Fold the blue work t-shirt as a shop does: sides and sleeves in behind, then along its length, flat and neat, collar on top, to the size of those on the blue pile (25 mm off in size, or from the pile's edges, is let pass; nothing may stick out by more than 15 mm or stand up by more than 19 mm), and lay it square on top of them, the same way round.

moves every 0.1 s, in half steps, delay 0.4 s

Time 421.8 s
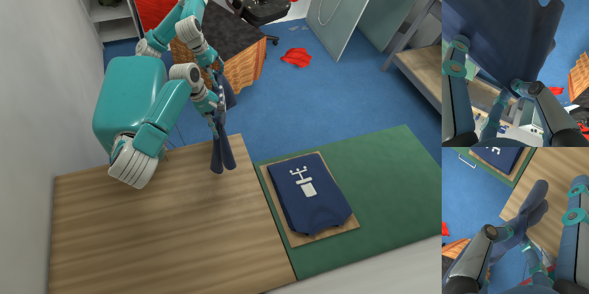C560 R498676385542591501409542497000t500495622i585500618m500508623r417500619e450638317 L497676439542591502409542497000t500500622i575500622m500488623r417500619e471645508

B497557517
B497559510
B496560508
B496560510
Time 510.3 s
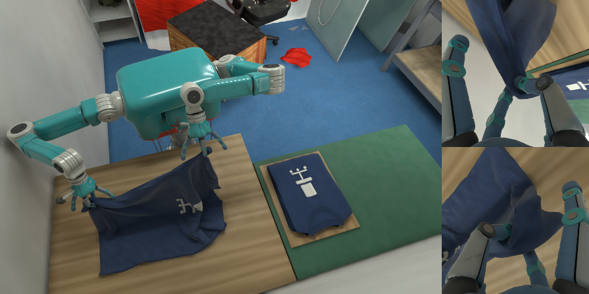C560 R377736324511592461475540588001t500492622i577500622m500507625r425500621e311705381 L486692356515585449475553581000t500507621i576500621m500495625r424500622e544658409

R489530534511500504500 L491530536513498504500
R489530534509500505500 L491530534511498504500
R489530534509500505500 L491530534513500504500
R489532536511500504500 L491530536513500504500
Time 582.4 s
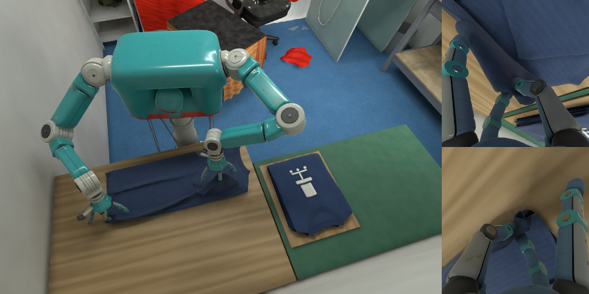C560 R381766318511592462473539588000t500493623i581500620m500507623r424500621e329717393 L498752358508595471474530592000t500503622i575500622m500491623r425500622e561672376

R499506506493500497500 L489520536491500497500
R499506504493500497500 L491522534493500497500m500541458
R499508506493500497500 L491524532494500499500
R499510506494500499500 L491524532494500499500
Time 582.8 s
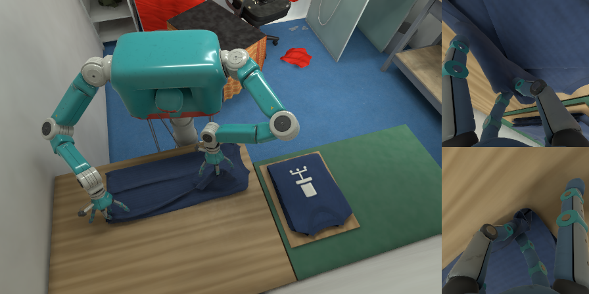C560 R381768319513588455474547585000t500493623i581500620m500507623r424500621e327719398 L495757366510592463474538589000t500503622i575500622m500491623r425500622e557679374

R501510506494500499500 L490522528494500499500
R501508504494500499500 L494522525495500497500
R501506504496500499500 L493520521495500497500
R499508504496500499500 L493520519496500499500
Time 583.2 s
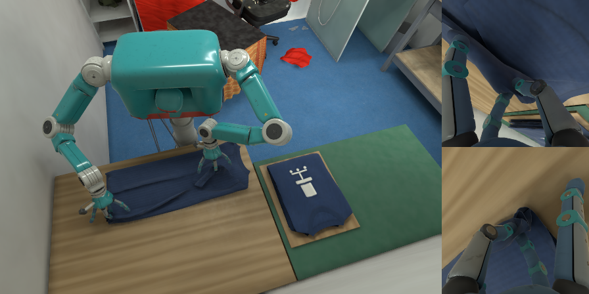C560 R381770320515586451475551582000t500493623i581500620m500507623r424500621e326720401 L493763373512590458475543587000t500503622i575500622m500491623r425500622e552688373

R500508502496500499500 L494516517496500501500
R500504502498500498500 L496514515
R500502502498500498500 L498512512498500498500
R500502502 L498510510e483506496
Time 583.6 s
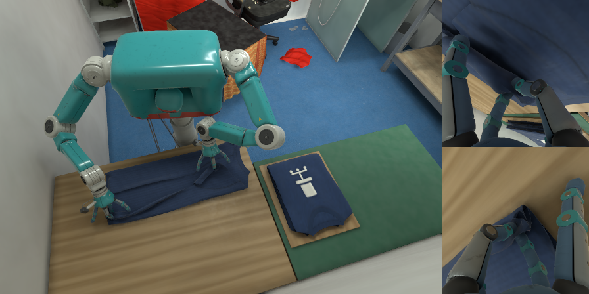C560 R381772321515584448476554580000t500493623i581500620m500507623r424500621e326722404 L491768378513588455475547585000t500503622i575500622m500491623r425500622e547695373

R500502502498500500500 L497508509498500500500e483498492
R500502502 L499504504498500500500e484492490
Le487492492
L500498502
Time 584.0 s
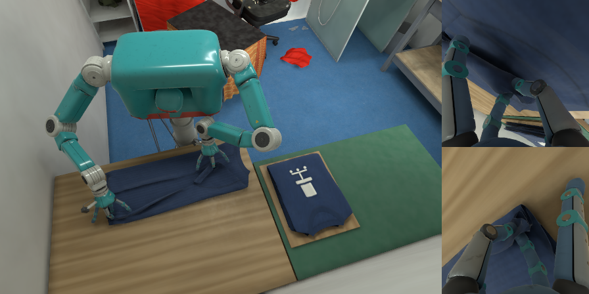C560 R381774321516583446476556579000t500493623i581500620m500507623r424500621e326723406 L490772381514587453475549584000t500502622i575500622m500491623r425500622e543700374

hold
hold
hold
hold
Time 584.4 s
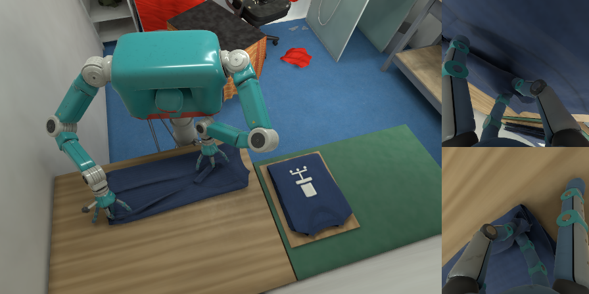C560 R381775321516582446476557579000t500493623i581500620m500507623r424500621e326724406 L490773382513587452475549583000t500502622i575500622m500491623r425500622e540699372

hold
hold
hold
hold
hold
hold
Lt500471473
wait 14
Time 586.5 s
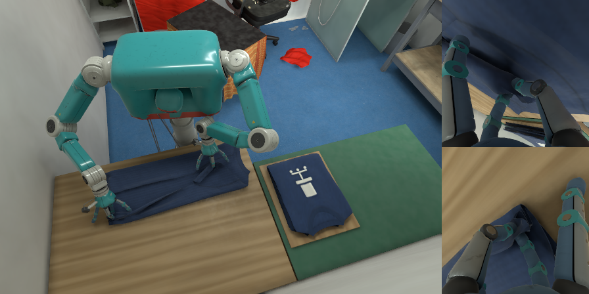C560 R381775321516582446476557579000t500493623i581500620m500507623r424500621e326724406 L490773382514587452475549583000t500502622i575500622m500491623r425500622e540699372

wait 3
Rt500531473i504500498m500461459 Lm500540458
Rt500521482m500471473r495500498 Lt500482484i505500497m500531473r495500498
R498498502502500500500t500499495i508500495m500496493r489500494 L498498502502500500500t500505497i514500492m500506493r489500494
R499498504504500501500t500483500i511500492m500517500r485500491 L499498504t500522501i514500491m500485500r485500491
R498496502504500501500t500480501m500522501 L499496504504500501500t500524501i511500493m500480501
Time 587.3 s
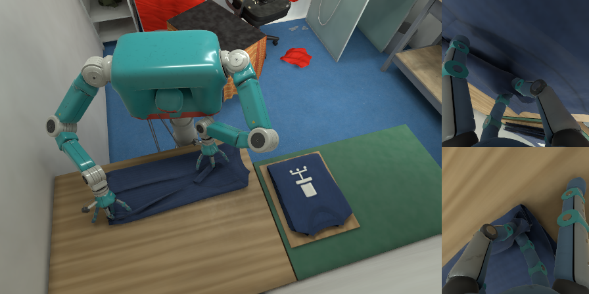C560 R381775321516582446476557579000t500493623i582500620m500507623r424500621e326724406 L490773382514587452475549583000t500502622i575500622m500491623r425500622e540699372

R500496502504500501500t500481502m500522503r490500493 L501496504504500501500t500521502i510500493m500479503r491500493
R498498502506500501500t500492501i505500495m500511502r493500495 L500498502504500501500t500508500i508500494m500490501r493500495
R499498504506500501500t500499500i503500497m500503501r495500496 L498498502504500501500t500501500r494500496
R499496504504500501500i503500497 L498496502504500501500t500498500
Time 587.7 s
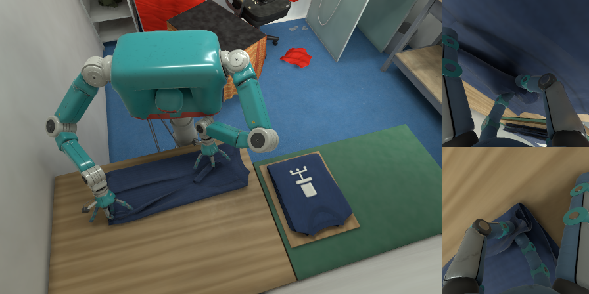C560 R380775322516584447476555580014t500485622i590500614m500512620r413500615e326724405 L490773382514588454475548584014t500515622i587500615m500487621r413500615e540699372

R501496504504500501500i502500498 L498496502504500501500
R499498504507500503500i502500498r498500498 L498498502
R498498502507500503500 L501498504504500499500
R500498502504500501500i502500498 L501498504504500501500r499500499
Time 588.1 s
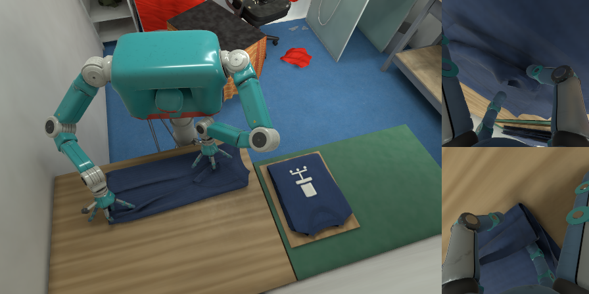C560 R380775322515586451476551582041t500473623i593500612m500527623r405500610e326723404 L490773383512590457475544586041t500528623i596500609m500473623r404500609e542698372

R501498504504502501500i502500498 L498498502502500502500
L498498502502500500500
hold
hold
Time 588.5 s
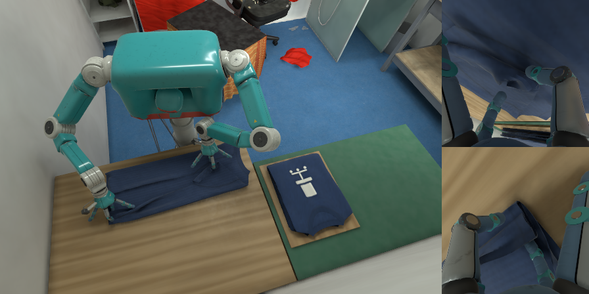C560 R380775322514588454475548584040t500473623i591500613m500527623r406500610e327722403 L490773383512591460475542587040t500527623i596500609m500473623r405500609e542697372

hold
R498496502502500500500t500494500m500506500 L500496502500498502500t500506500m500494500
R498492502504502499500 L498494502503494504500
R499488504506508499500 L498490502505490505500t500505500
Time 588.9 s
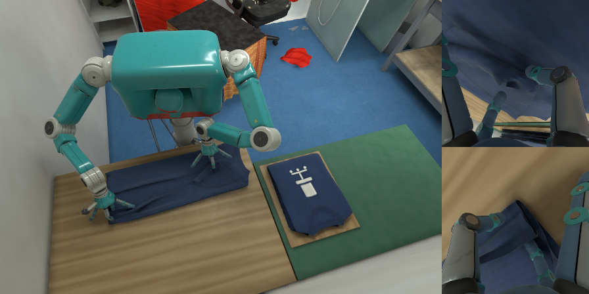C560 R380775323513589456475546585040t500473623i590500614m500527623r406500610e327722402 L489773383512591461474541588040t500527623i596500609m500473623r405500610e542697372

R499484506508512499500 L500486502505486505500
R497480509512514496500 L500482502505482507500
R497476509514516496500 L498480502508478511500
R499476506514518498500 L498482502510476513500
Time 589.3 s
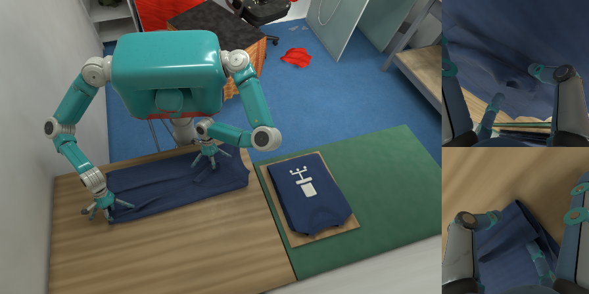C560 R380774323512590458477544587050t500468623i590500614m500531623r405500610e327722401 L489772383511592462471539587049t500532623i596500609m500469623r405500610e543697372

R501478506514518498500 L498484502510474511500
R501482506514518498500 L498486500508474511500
R501486504514518496500 L498488500508476511500
R502490502512522496500 L500492500507472509500
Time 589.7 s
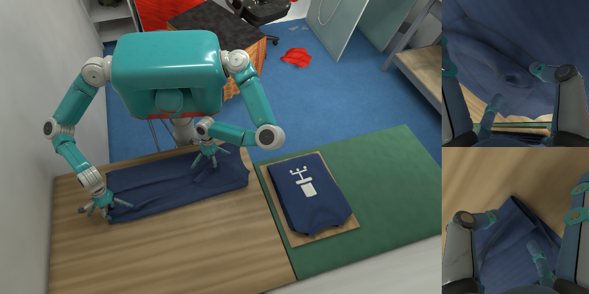C560 R379770325510593464488537592052t500467623i590500614m500533623r405500610e327721400 L489769384510595469456532584052t500533623i596500609m500467623r405500610e547696373

R504492501510526499500 L500494498505468507500
R508492499508526499500 L497494494503466508500
R510494497508526497500 L499496492503466506500
R508494497506528497500 L499496490503466506500
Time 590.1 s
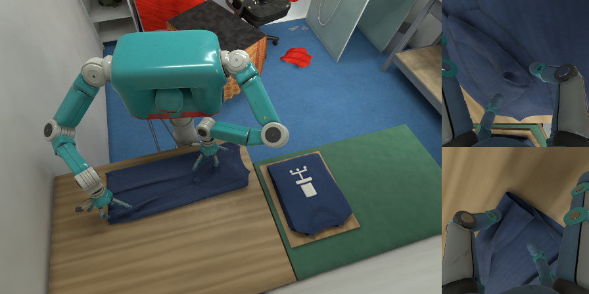C560 R380767326508596473502527596052t500467623i590500614m500533623r405500610e329720397 L489766384507597477438522575052t500533623i596500609m500467623r405500610e551696375

R510494497506528499500 L498494488503464506500
R511494494506526499500 L500496486503464506500
R513494492508526497500 L500496484503466506500
R513494492508528497500 L498496484503466506500
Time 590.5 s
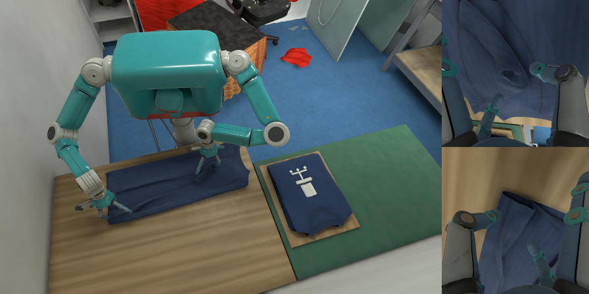C560 R381767325505597478522520595052t500467623i590500614m500533623r405500610e333721394 L489766383507598482420517557052t500533623i596500609m500467623r405500610e554698377

R513494492506528497500 L498496484503466506500
R513496494506526499500 L500496484503466508500
R513496492508526499500 L499496482503466508500
R513496492508526497500 L499496482503466506500
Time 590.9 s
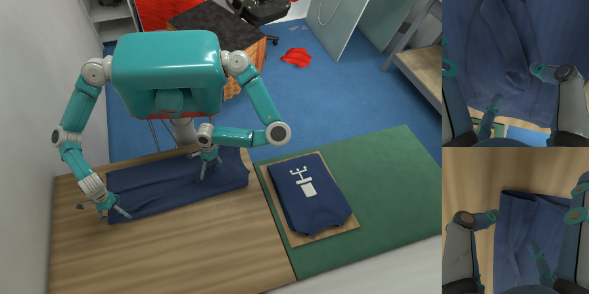C560 R384766324503599483542514590052t500467623i590500614m500533623r405500610e337723390 L488765379507599486407511534052t500533623i596500609m500467623r405500610e555699379

R513496492506526497500 L498498484503466506500
R513496494506528499500e515490482 L498498486503466506500
R511496494506528499500 L500496484503466506500
R511496494506526497500 L500496486503466506500
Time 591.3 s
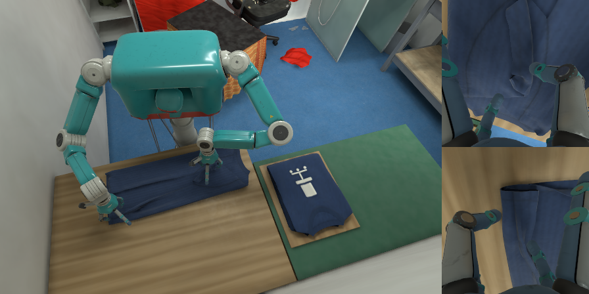C560 R387766322502599488560508580052t500467623i590500614m500533623r405500610e343723387 L488765375505599490400506508052t500533623i596500609m500467623r405500610e557701381

R511498494506526497500e514492486 L498498488503466506500
R509498495506522499500e506486483 L496500488503470504500
R507500495504520499500e506492487 L497502490503476504500
R508506497502518500500 L497506490502476502500
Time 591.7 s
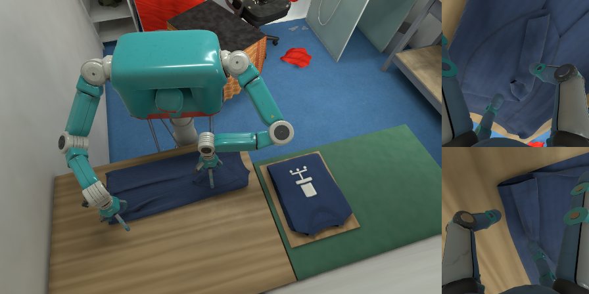C560 R389766321501600493575504566052t500467623i590500614m500533623r405500610e347722383 L488765372503600494402502482052t500533623i596500609m500467623r405500610e558703382

R510506497502518500500 L499508492502476502500
R508510497502518502500 L499510492502476502500
R510512497502518502500 L497512492502476502500
R508514497502518500500 L497514492502478500500
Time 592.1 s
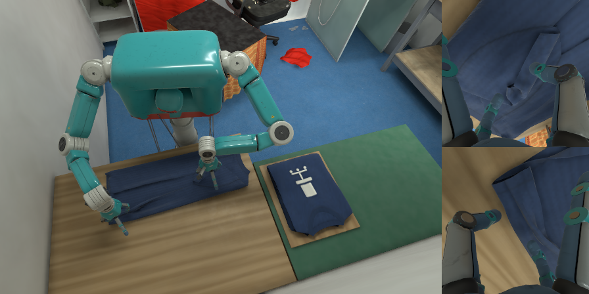C560 R392766319501600497586500551052t500467623i590500614m500533623r405500610e350721380 L488766369501600497409499459052t500533623i596500609m500467623r405500610e558706384

R508516497502518500500 L497514492502478500500
R506514497502514502500 L499512494502480502500
R506510499500512500500 L499510496500484502500
R506504499500508500500 L499506496500490500500
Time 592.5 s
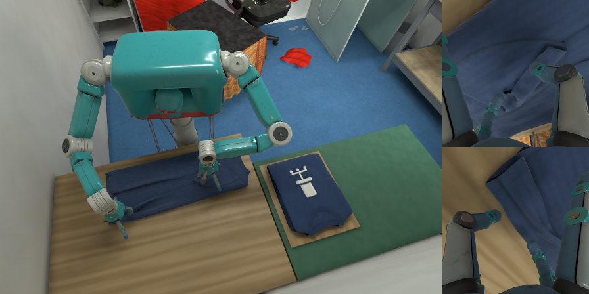C560 R394769318501600499592500540052t500467623i590500614m500533623r405500610e353721379 L487769367500600499417499444052t500533623i596500609m500467623r405500610e557708384

R502502500500504500500 L498502498500494500500
R500500500500502500500
hold
hold
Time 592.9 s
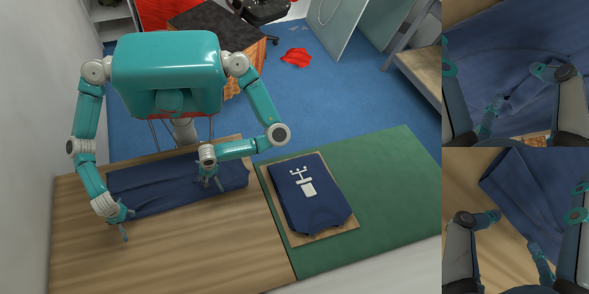C560 R395773318500600500595500530052t500467623i590500614m500533623r405500610e356722379 L487772366500600500425500434052t500533623i596500609m500467623r405500610e556710385

R498498502 L500498502
R500500502 L500502500
R500504502 L500506500
R500506502 L500508502
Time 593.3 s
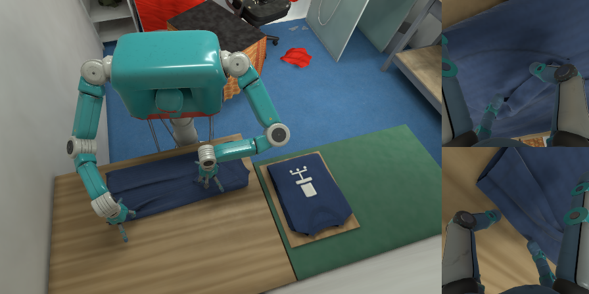C560 R395773317500600500596500529052t500467623i590500614m500533623r405500610e356723379 L487772365499600500427500432052t500533623i596500609m500467623r405500610e556711386

R498508502 L500510502
R499508504 L498510502
R499506506 L498506502
R497502509498500500500 L497502505
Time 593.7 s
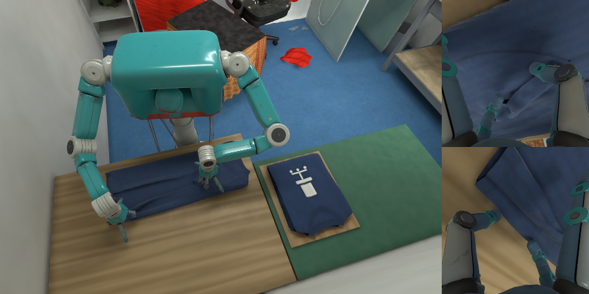C560 R395774318500600500596500529052t500467623i590500614m500533623r405500610e357723379 L487773365500600500426500432052t500533623i596500609m500467623r405500610e556711386

R496500513 L494500511
R496500517 L490500516
R495500519 L488498516
R495498519 L488498516
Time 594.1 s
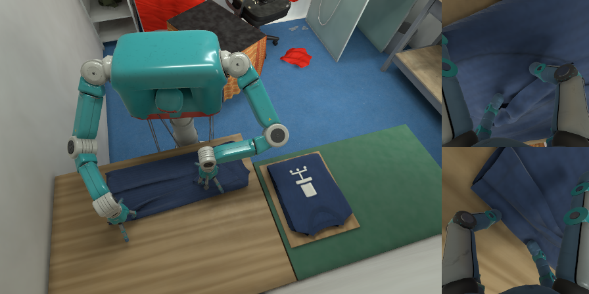C560 R395776318500600500596500529052t500467623i590500614m500533623r405500610e356724379 L487776365500600500426500432052t500533623i596500609m500467623r405500610e555712386

R494498517 L486498516
R495498519 L486498516
R495498519 L488498514
R495498519 L488496516
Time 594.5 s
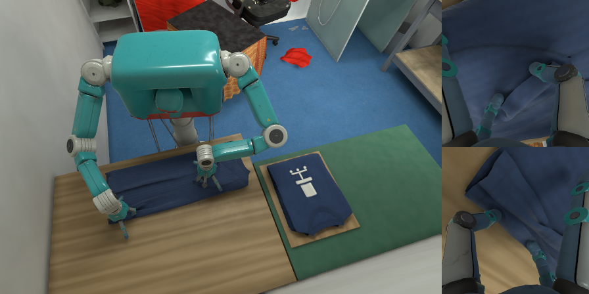C560 R394777322500600500596500529052t500467623i590500614m500533623r405500610e354725382 L484776368500600500426500432052t500533623i596500609m500467623r405500610e554714386

R495498521 L487496518
R495498521 L487498518
R495498519 L486498516
R495498519 L486498516
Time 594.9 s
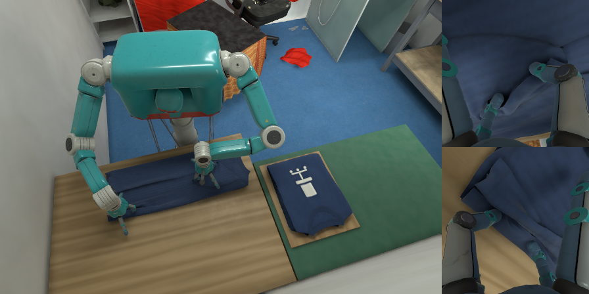C560 R393777325500600499596500529052t500467623i590500614m500533623r405500610e351726384 L482776371500600500426500432052t500533623i596500609m500467623r405500610e552715386

R493498519e481494509 L486498516
R493498521e479492507 L486498516
R495500521e483496509 L486498516
R497500521 L487498518
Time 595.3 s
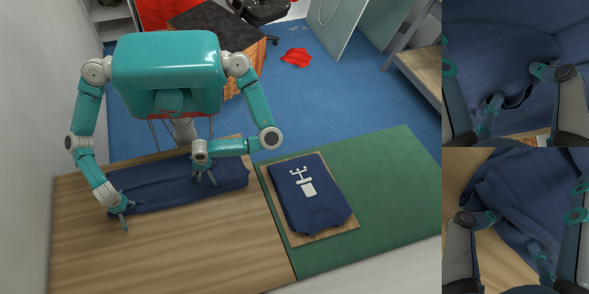C560 R391777329500600500596500529052t500467623i590500614m500533623r405500610e349728387 L479776375500600500426500432052t500533623i596500609m500467623r405500610e550717386

R495498519 L486498516
R494498517 L488498516
R494496515 L488498514
R496496515 L490498514
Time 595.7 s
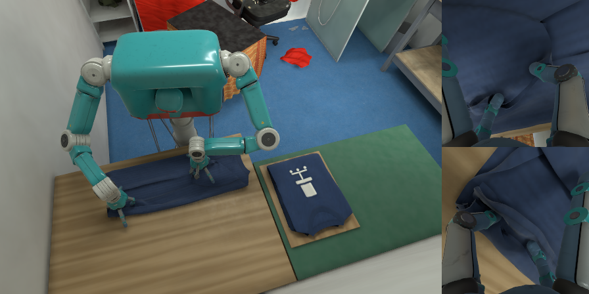C560 R390777334500600499596500529052t500467623i590500614m500533623r405500610e344727390 L475776378500600500426500432052t500533623i596500609m500467623r405500610e547718386

R496496515 L490496514
R496496515 L492494511
R496488513 L492488511
R498480510 L494482511
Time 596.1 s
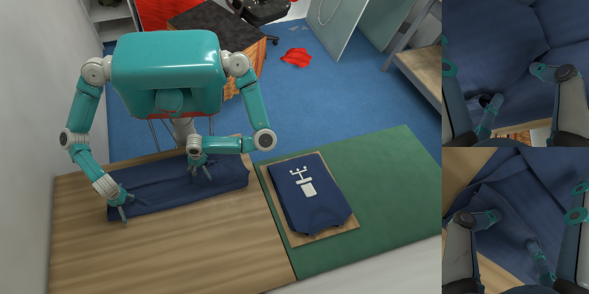C560 R389777337500600499596500529052t500467623i590500614m500533623r405500610e342728392 L473776381500600500426500432052t500533623i596500609m500467623r405500610e545720386

R498476510 L495478509
R497478509e487488496 L495480507
R499482506e487484492 L497484505
R498488502e489486492 L498490502
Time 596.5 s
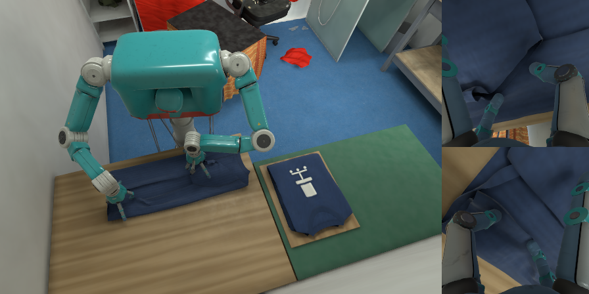C560 R388775340500600499596500529052t500467623i590500614m500533623r405500610e341728394 L471775383500600500426500432052t500533623i596500609m500467623r405500610e543720386

Re495492495
hold
hold
hold
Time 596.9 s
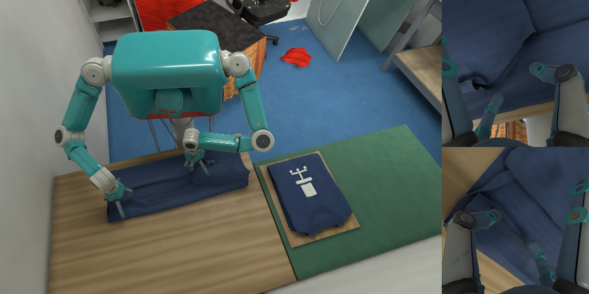C560 R388772341500600499596500529052t500467623i590500614m500533623r405500610e338725393 L470771385500600500426500432052t500533623i596500609m500467623r405500610e542720385

hold
R501496504 L500496500500502498500
R503496506 L502492498500504498500
R501498508 L505488495500506500500
R504500512502500500500 L507486493500508500500
R504500514 L509486491500510500500
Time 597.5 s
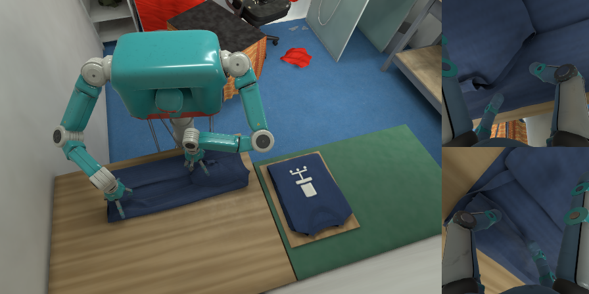C560 R388771341500600499596500529052t500467623i590500614m500533623r405500610e337724393 L470771384500600500426500432052t500533623i596500609m500467623r405500610e542720385

R504500516 L511484490500512500500
R502500516 L511486490500512500500
R502500514500502500500 L510488488500512500500
R502502512 L510490488500514500500
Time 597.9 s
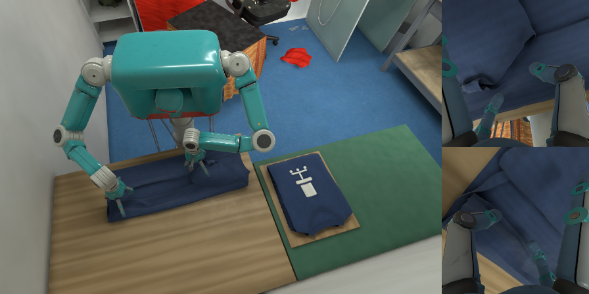C560 R389771343500600500596500529052t500467623i590500614m500533623r405500610e337725393 L471769383500600500423500436052t500533623i596500609m500467623r405500610e543718384

R502502512 L513492490500514500500
R500502510 L515496490500512500500
R497502509 L515498490500512500500
R499506506 L515502490500514500500
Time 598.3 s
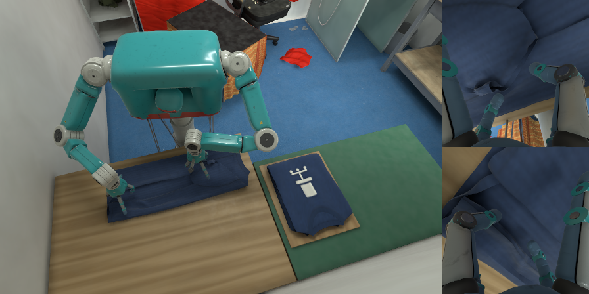C560 R389772346500600500596500528052t500467623i590500614m500533623r405500610e337726395 L473767380500600500417500444052t500533623i596500609m500467623r405500610e545714382

R499508506 L516506487500514500500
R499508506 L518508487500514500500
R499508504 L517510489500514500500
R499508504 L515512494500514500500
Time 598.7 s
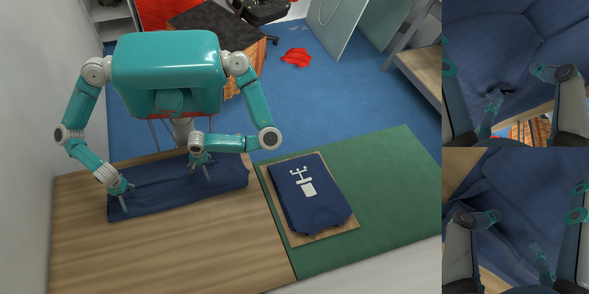C560 R389773348500600500596500528052t500467623i590500614m500533623r405500610e336726396 L476766378500600500412500453052t500533623i596500609m500467623r405500610e548712382

R499508504 L512514496500512500500
R497506505 L510516499500510500500
R494504503 L505516503500510500500
R490504501 L501520508498508500500
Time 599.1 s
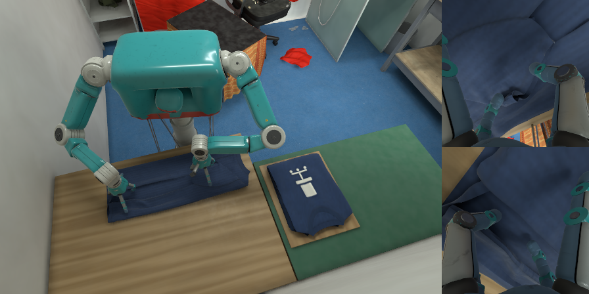C560 R389776348500600500596500528052t500467623i590500614m500533623r405500610e336727397 L480769375500600500407500463052t500533623i596500609m500467623r405500610e551710382

R486504498 L498520510
R483500496 L496514513500502500500
R483498496 L496506515
R483498496 L497500519500502500500
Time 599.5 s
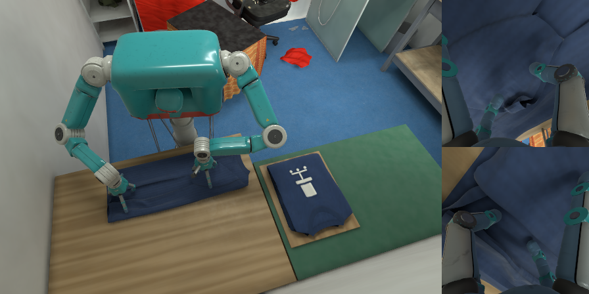C560 R388777349500600500596500528052t500467623i590500614m500533623r405500610e336727398 L482773375500600500405500470052t500533623i596500609m500467623r405500610e553710383

R481498497 L495498521
R481498497 L493498523
R479498497 L492498527
R479496497 L492498527
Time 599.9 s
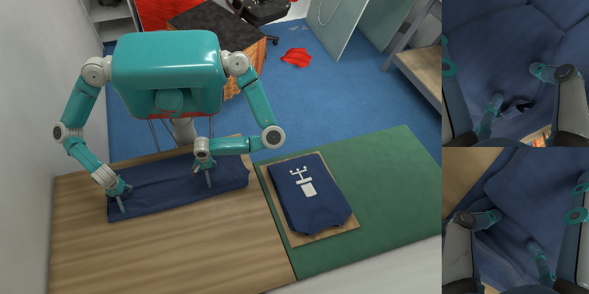C560 R384778348500600500596500528052t500467623i590500614m500533623r405500610e334727399 L481776378500600500404500472052t500533623i596500609m500467623r405500610e552712384

R479496495 L492498529
R479498495 L491498532
R479498497 L490498530
R481498497 L492496527
